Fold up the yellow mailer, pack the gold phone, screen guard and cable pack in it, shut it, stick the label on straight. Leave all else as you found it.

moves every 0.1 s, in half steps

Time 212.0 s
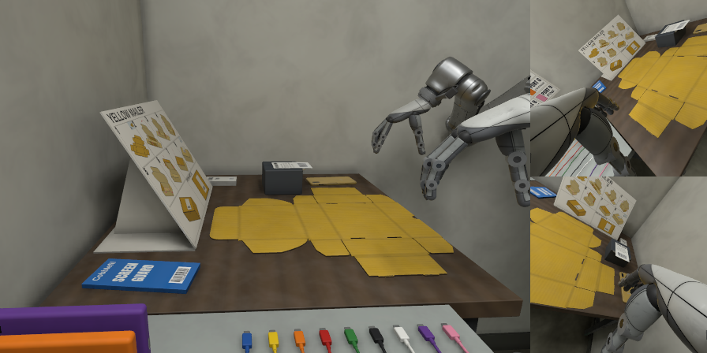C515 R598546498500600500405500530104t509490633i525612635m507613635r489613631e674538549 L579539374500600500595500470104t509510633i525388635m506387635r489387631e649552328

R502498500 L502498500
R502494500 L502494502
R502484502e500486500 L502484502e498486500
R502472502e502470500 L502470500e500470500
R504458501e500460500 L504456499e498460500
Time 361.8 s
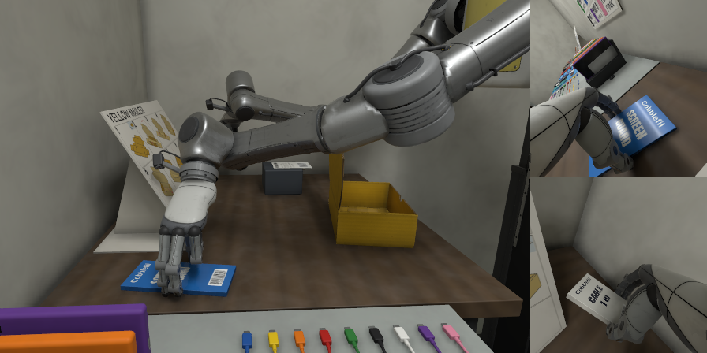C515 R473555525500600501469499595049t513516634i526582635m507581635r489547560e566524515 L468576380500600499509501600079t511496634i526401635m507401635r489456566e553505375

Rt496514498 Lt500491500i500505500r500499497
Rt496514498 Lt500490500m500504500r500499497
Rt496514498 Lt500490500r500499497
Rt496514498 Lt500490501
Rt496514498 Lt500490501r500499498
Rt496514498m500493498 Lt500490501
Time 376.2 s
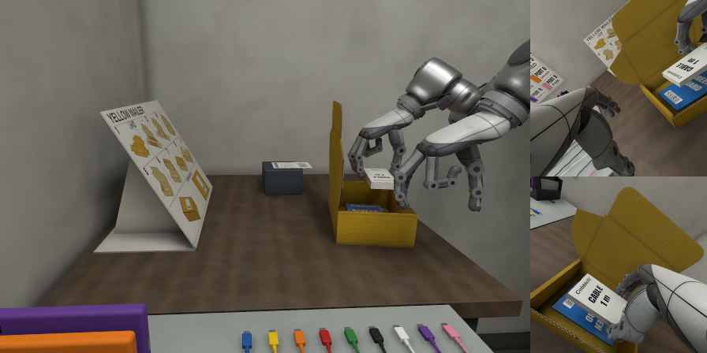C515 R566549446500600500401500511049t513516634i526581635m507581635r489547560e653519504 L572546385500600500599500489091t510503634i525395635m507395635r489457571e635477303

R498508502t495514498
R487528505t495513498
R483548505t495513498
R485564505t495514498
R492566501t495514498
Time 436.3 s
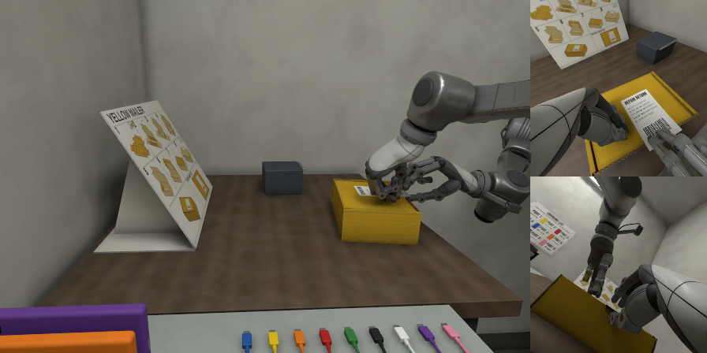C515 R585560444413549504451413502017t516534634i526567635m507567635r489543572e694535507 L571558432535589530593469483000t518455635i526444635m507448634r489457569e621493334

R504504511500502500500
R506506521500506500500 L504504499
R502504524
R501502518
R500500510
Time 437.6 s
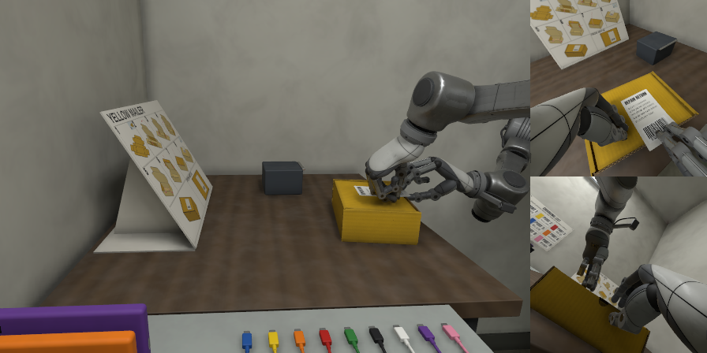C515 R586561449413549506451413503017t516534634i526567635m507567635r489543572e695535509 L571558432535589530593469483000t518455635i526444635m507448634r489457569e621493334

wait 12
Rt500501500m500499500
Rt501504500i500496500m500496500
hold
Rt501504500i500496500m500495500
Rt501503500i500496500m500495500
Rt500503500i500496500m500495500
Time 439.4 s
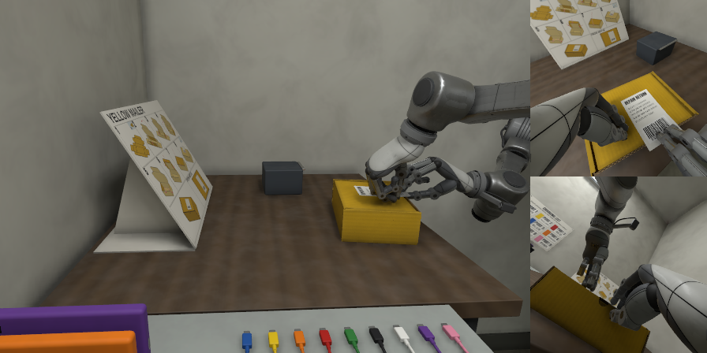C515 R586561449413549506451413503006t517540634i526562635m507561635r489543572e695535509 L571558432535589530593469483000t518455635i526444635m507448634r489457569e621493334

Rt500503500i500496500m500495500
Rt501503500i500495500m499500500
Rt501503500i500498500 L502504500
Rt501503501i500501500
Rt501504500
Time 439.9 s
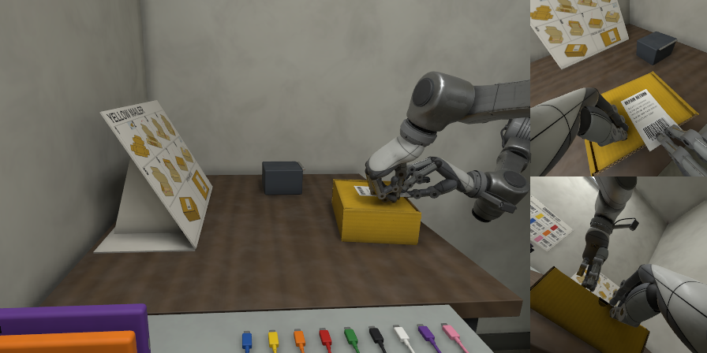C515 R586561449413549506451413503001t517543635i526560636m506561636r489543572e695535509 L571558432535589530593469483000t517455635i526444635m506448634r489457569e621493334

Rt500505498i499494498m500496498r500500499
Rt501512495i498490497m500492497r500500497
Rt502520491i497487495m500489495 L504504499
Rt502520491i497489496m500491496r500500497
Rt502521491i497489496r500500497
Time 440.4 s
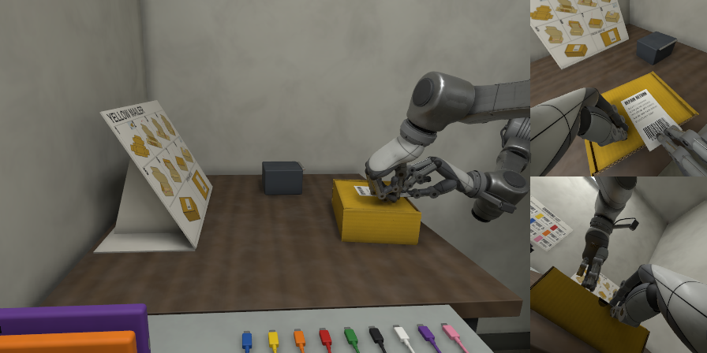C515 R586561449413548506452413503000t518544634i526558635m507559635r489543568e695535509 L571558432535589530593469483000t517455635i526444635m506448634r489457569e621493334

Rt502520491r500500497
Rt502519492m499491496r500500497
Rt502519492r500501497
Rt502519492m499491495r500501497
Rt502519492r500501497
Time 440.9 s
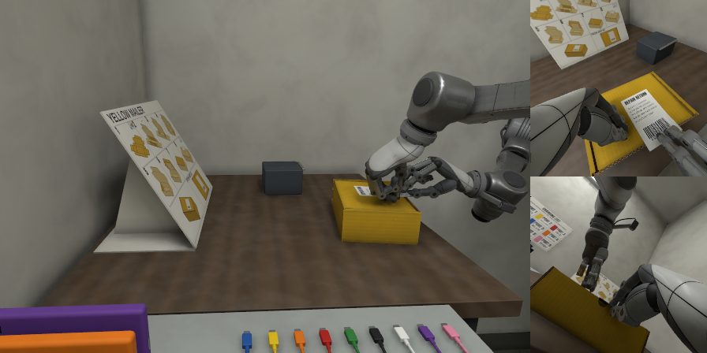C515 R586561449413548506452412503000t518545634i525558636m507558635r489544563e695535509 L571558432535589530593469483000t517455635i526444635m506448634r489457569e621493334

Rt502519492r500501497
Rt502519492
Rt502519492r500501499
Rt502519492r500502499
Rt502519492 Lm500498501
Rt502519493
Rt502519493
Rt502519493
Rt502519492
Rt502519492
Rt502519492
Rt502518492
Rt501518492
Rt501518492
Rt501519492
Rt501519492
Rt501519492
Rt501519492
Rt501518492
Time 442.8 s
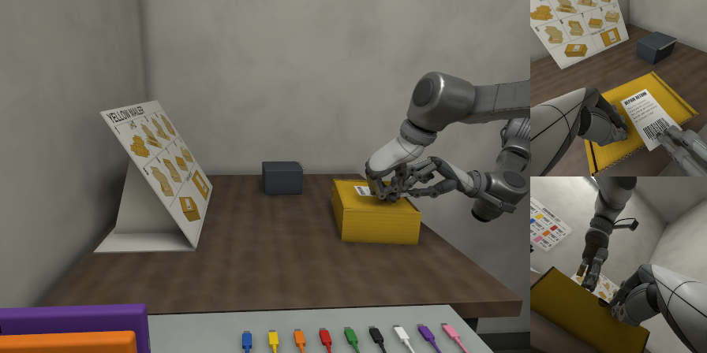C515 R586561449413548506452412503000t518545634i525558636m507558634r489547560e695535509 L571558432535589530593469483000t517455635i526444635m506448634r489457569e621493334

Rt501518492
Rt501518492
R502498500t501518492
R500496500t501519493
R500492500t501519492i498490496
R500486500t501519492m499492496
R498486500t502519492m499493497
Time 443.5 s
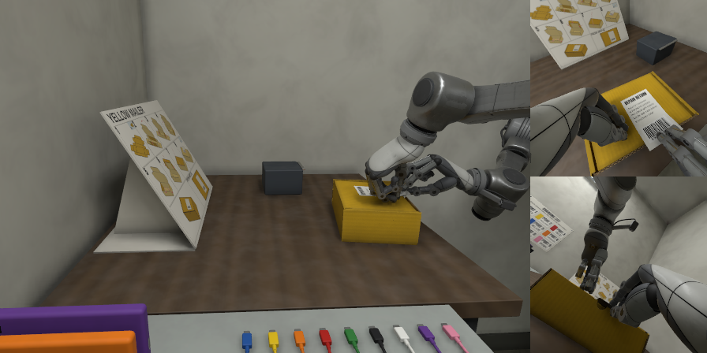C515 R585559448413549506451413503000t518544634i525557635m507557634r489547560e695535509 L571558432535589530593469483000t517455635i526444635m506448634r489457569e621493334

R498486500t501519492
R498486500t501519492
Rt501519492
Rt501519492i499493497
Rt501520492
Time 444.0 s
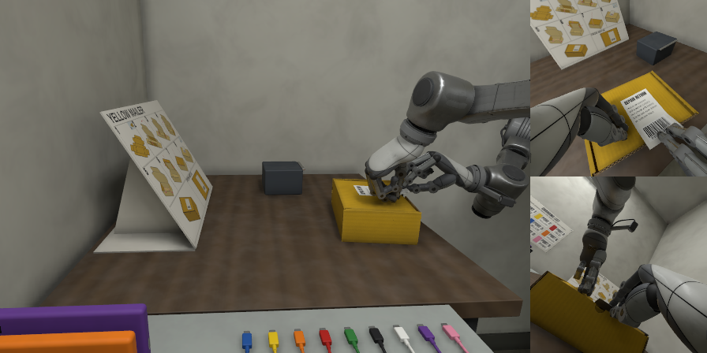C515 R585558449413549506451413503000t517543634i526555635m507556634r489547560e696535510 L571558432535589530593469483000t517455635i526444635m506448633r489457569e621493334

Rt502520492m499495498
Rt502520492
Rt502521492
R502496502t502521491
Rt502522491
Rt502522491
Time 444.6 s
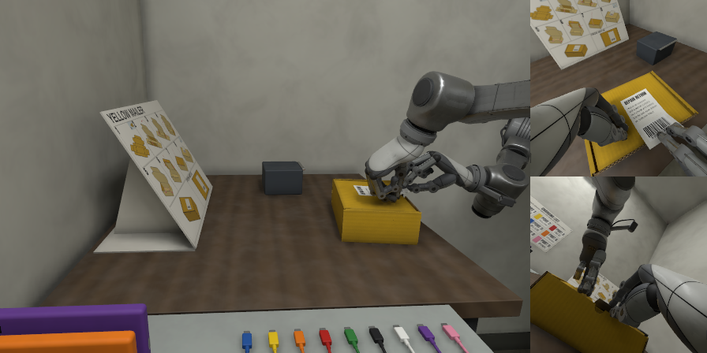C515 R585558449413549506451413503000t517543634i526555635m506556634r489547560e696535510 L571558432535589530593469483000t517455635i526444635m506448633r489457569e621493334

Rt502522491
R502496500t502521491
Rt502521491
Rt502521492
Rt502521492
Rt502521491
Rt502522491
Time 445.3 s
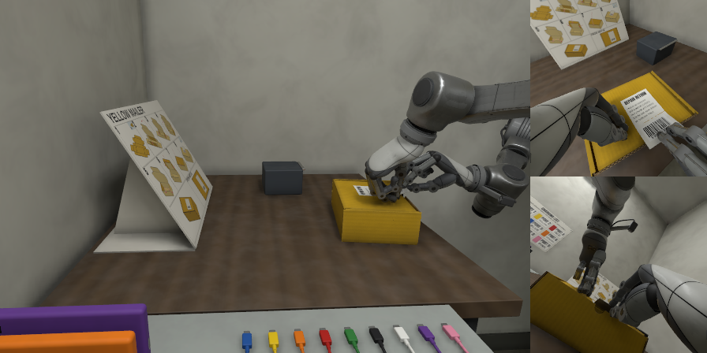C515 R585558449413549506451413503000t517543634i526555635m506556634r489547560e696535510 L571558432535589530593469483000t517455635i526444635m506448634r489457569e621493334

R502496500500502502500t502522491i498493498
R500494498506512501500t502521491
R497492496512520500500t502522491
R495490495514524499500t502521491i498493497
R495490495512522500500t502521491i498493497 Lm500499501
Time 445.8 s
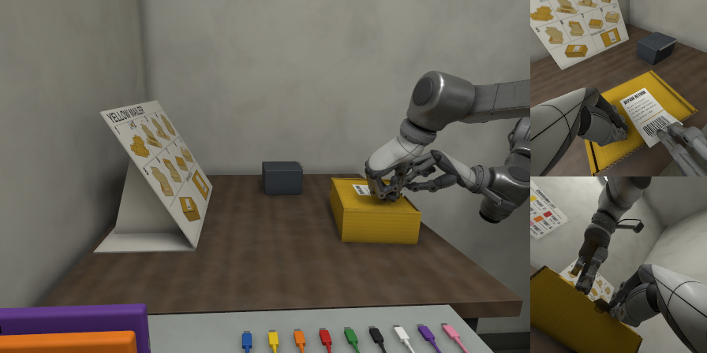C515 R584556448415548522452413503000t517543634i526554635m506555634r489547560e696537501 L571558431535589530594469483000t518455635i526444635m506448633r489457569e621492334

R493488497506512499500t502522491
R492488499502504500500t502522491
R492488501t502522491m500496498
R494486501t502524490 Lr500500499
R496486501t502523491m500495498
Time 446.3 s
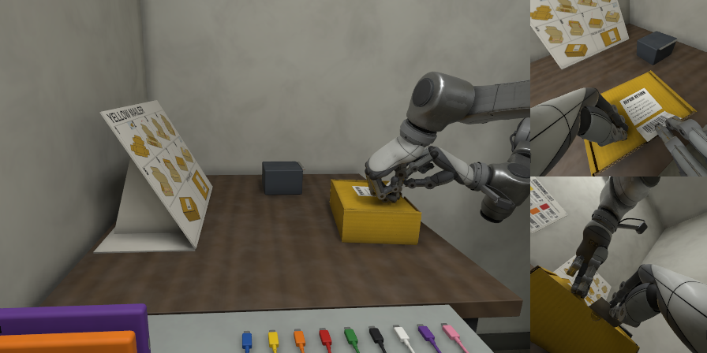C515 R582554448416548526451413503000t517543634i526554635m506556634r489547560e695537498 L571558431535589530593469483000t517455635i526444635m506448633r489457569e621493334

R496486501t502523491
R498486502t502523490
R498484502t502523490m499494497
R498482502t502523491 Lr500500501
R498482500t502523491
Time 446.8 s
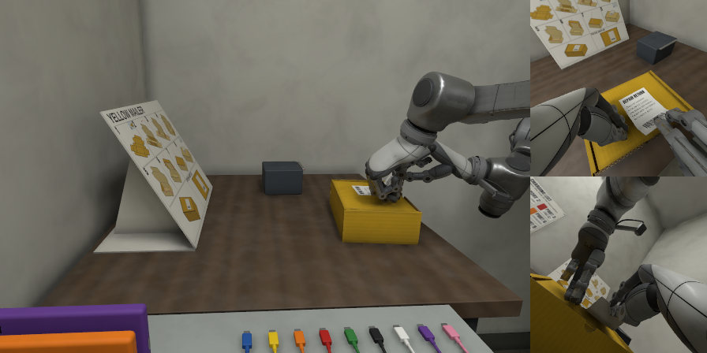C515 R581550449416548526451413503000t518545634i526556636m506557635r489547560e695537498 L571558431535589530593469483000t517455635i526444635m506448633r489457569e621493334

R500490500t501520492i497491497
R498494500t501520491
Rt501520491i497490496
Rt501520492
Rt501520492
